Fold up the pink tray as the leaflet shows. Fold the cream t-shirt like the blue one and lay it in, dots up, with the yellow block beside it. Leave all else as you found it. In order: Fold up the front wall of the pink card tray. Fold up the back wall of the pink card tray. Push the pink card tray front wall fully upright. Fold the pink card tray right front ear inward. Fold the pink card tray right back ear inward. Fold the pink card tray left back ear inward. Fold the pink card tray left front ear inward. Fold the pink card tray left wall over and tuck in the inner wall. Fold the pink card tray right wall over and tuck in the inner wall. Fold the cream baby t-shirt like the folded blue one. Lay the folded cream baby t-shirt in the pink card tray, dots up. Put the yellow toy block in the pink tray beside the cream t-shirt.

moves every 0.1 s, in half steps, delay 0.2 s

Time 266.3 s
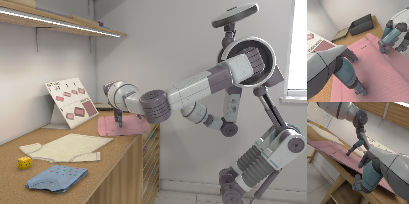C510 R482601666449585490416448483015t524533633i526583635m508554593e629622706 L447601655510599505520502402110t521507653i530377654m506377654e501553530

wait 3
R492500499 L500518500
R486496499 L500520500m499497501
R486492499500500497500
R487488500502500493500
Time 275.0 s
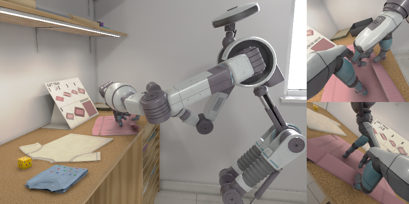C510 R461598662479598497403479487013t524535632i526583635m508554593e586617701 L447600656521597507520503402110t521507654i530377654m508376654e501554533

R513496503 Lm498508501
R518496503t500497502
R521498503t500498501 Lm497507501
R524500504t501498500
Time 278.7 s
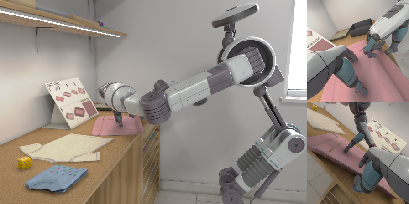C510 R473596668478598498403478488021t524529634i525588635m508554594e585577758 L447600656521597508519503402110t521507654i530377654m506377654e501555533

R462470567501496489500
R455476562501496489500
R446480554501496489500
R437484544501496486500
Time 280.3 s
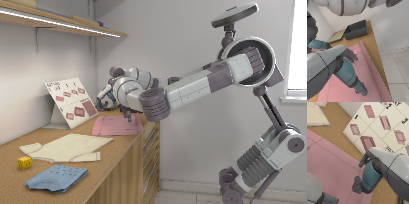C510 R422587679525597503404525485023t524528634i525588635m508555593e532555729 L463594659515599502517499401110t521507654i530377654m506377655e500550529

R461534434504504486500e446478415 L534496506
R468536436e463488432
R479540442502500499500
R488540448
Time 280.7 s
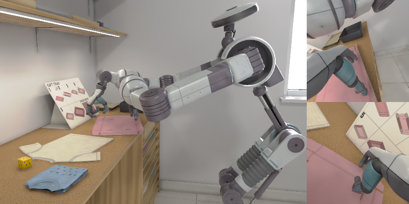C510 R414593665537593504408537489023t524528634i525588635m508555593e521550711 L471592661512599501516499401110t521507654i530377654m506377655e501550528

R494530461e492502478
R496516480e496496495
R499502496
hold
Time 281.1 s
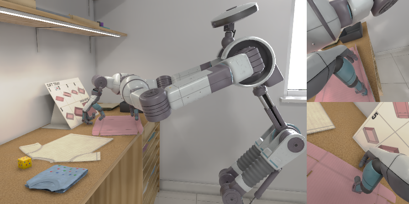C510 R411600656537593505408538488023t524528634i525588635m508555593e519551705 L471592661512599501516499401110t521507654i530377654m506377655e501550528

hold
L500500500
hold
R502500499
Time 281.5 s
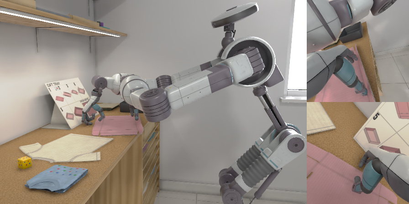C510 R411600655537593504408537489023t524528634i525588635m508555593e519551706 L471592661512599501516499401110t521507654i530377654m506377655e501551528

hold
L500500500
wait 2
L503502500
L507504502
L508504501
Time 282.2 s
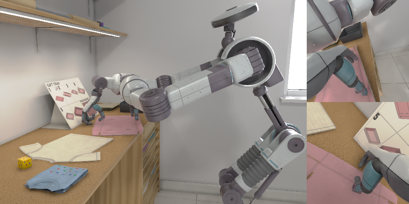C510 R411600655537593504408537489023t524528634i525588635m508555593e519551706 L471592661512599501516499401110t521507654i530377654m506377655e501550528

L508504501
L508506501
L508506501
L508506501
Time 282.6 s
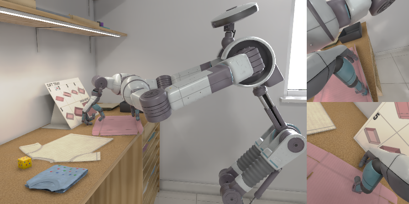C510 R411600655537593504408537489023t524528634i525588635m508555593e519551706 L473593661512599501516499401110t521507654i529377654m506377655e501551527

L507506499
hold
L501502502i501500501
hold
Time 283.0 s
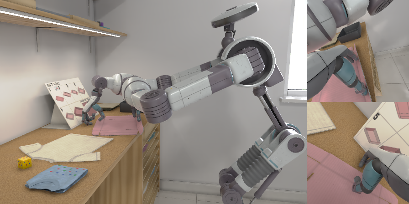C510 R411600655537593504408537489023t524528634i525588635m508555593e519551706 L474594661512599501516499401110t521507654i529377654m506377655e502552527

L500502500t501500499
hold
hold
L500502500i500501499
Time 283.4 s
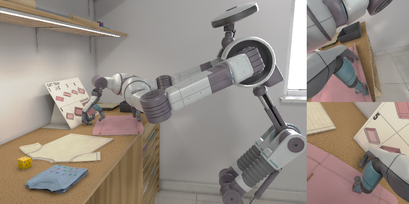C510 R411600655537593504408537489023t524528634i525588635m508555593e519551706 L474594661512599501516499401110t521507653i530376655m506377655e502552527

L500506500
L500508500t500500501
L500506500
hold
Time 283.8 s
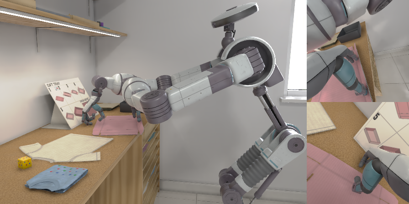C510 R411600655537593504408537489023t524528634i525588635m508555593e519551706 L474595661512599501516499401110t521507653i530378654m506377655e502552527

hold
L494488499i500499501
L489476499
L494472499504504502500
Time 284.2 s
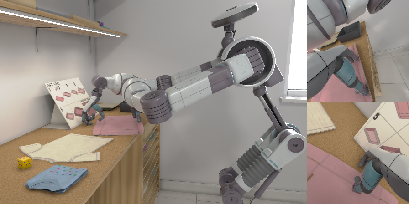C510 R411600655537593504408537489023t524528634i525588635m508555593e519551706 L474596661512599501516499401110t521507654i530377654m506377655e502553527

L506478501508506504500i500501500
L512482498510506502500
L514480499510506502500
L518484500508506504500
